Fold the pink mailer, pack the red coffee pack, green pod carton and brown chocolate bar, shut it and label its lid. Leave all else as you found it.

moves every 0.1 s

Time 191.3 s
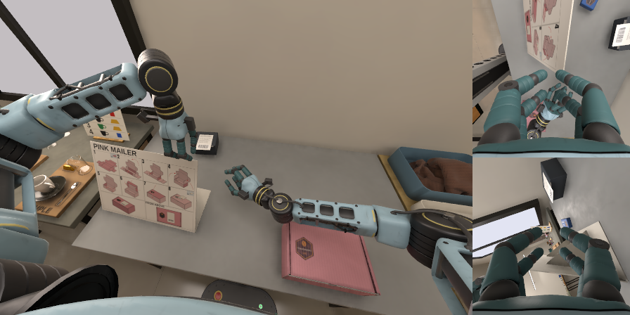C549 R497628337434527570498593462025t519479631i519521631m481521631r481479631e601585266 L464588330500600500519500598011t518514631i519487631m481486631r481514631e401550292

B543551501
B540549501
B538546501
B535542501
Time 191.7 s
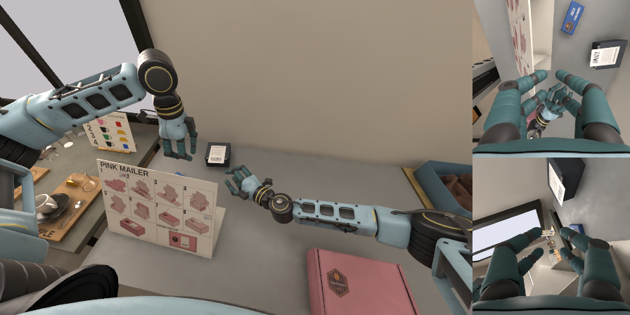C549 R497628337434527570498593462025t519479631i519521631m481521631r481479631e601585266 L464588330500600500519500598011t518514631i519487631m481486631r481514631e401550292

B531537501
B527532501
B523526500
B518520500
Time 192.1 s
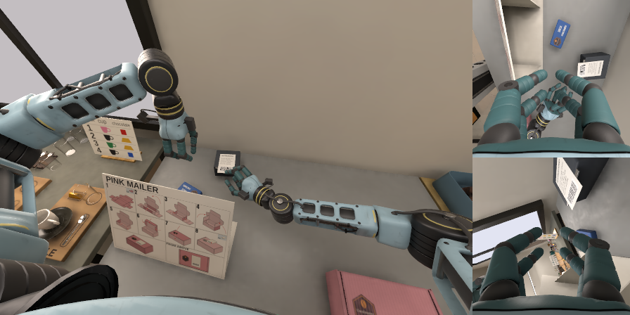C549 R498628336434527570498593462025t519479631i519521631m481521631r481479631e600585267 L465589330500600499519501598011t518514631i519487631m481486631r481514631e400550293

B512514500
B506508500
hold
hold
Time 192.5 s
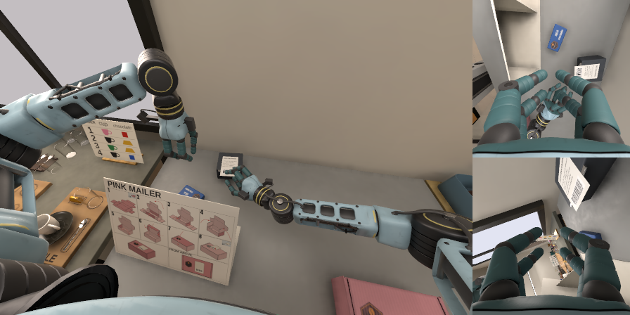C549 R497628336434527570498593462025t519479631i519521631m481521631r481479631e599585269 L465588330500600500519500598011t518514631i519487631m481486631r481514631e399550295

hold
hold
hold
hold
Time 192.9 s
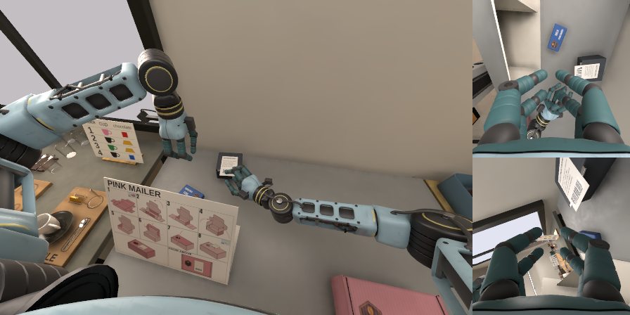C549 R497628337434527570498593462025t519479631i519521631m481521631r481479631e599585269 L464589330500600499519501598011t518514631i519487631m481486631r481514631e398550295

hold
hold
R503513496
R504527495
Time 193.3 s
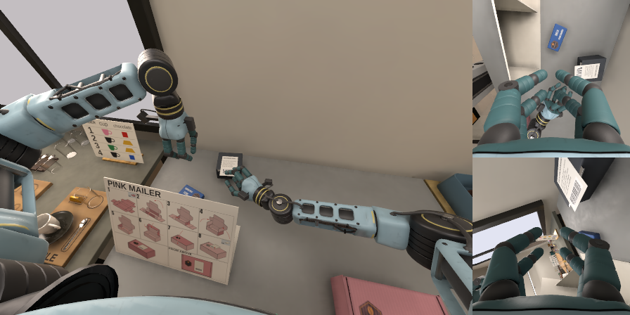C549 R497630337434527570498593462025t519479631i519521631m481521631r481479631e598585269 L464588330500600500519500598011t518514631i519487631m481486631r481514631e398550295

R505538494
R505538494
R504528495
R503515496
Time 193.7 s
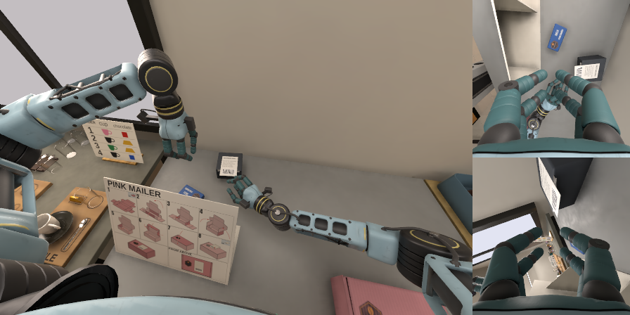C549 R499641335433527570498593462025t519479631i519521631m481521631r481479631e596594263 L464588330500600500519500598011t518514631i519487631m481486631r481514631e398550295

hold
hold
hold
hold
R496508508
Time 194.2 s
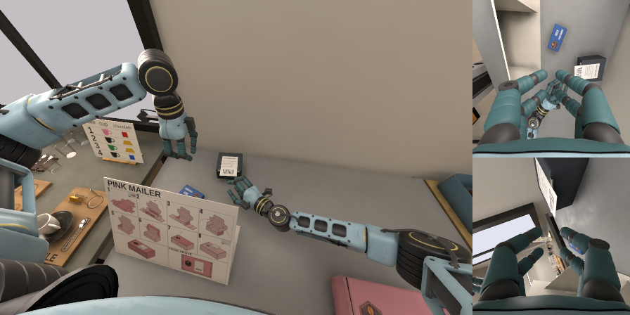C549 R499642335434527570498593462025t519479631i519521631m481521631r481479631e596595262 L464588330500600500519500598011t518514631i519487631m481486631r481514631e398550295

R491516517
R487521525
R485521527
R486516525e468514504
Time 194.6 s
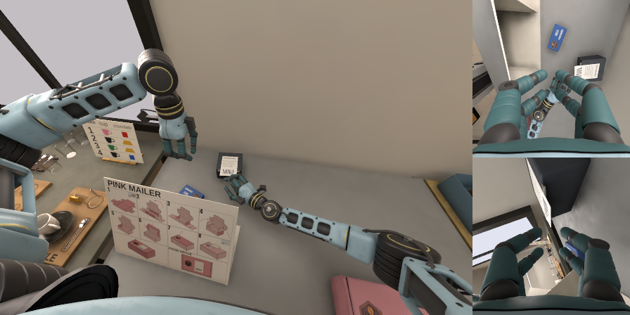C549 R494649343433526570498593463025t519479631i519521631m481521631r481479631e588601263 L464588330500600500519500598011t518514631i519487631m481486631r481514631e399550295

R488510522500501500500e471509506
R490505521e475505507
R491503519
R494502513
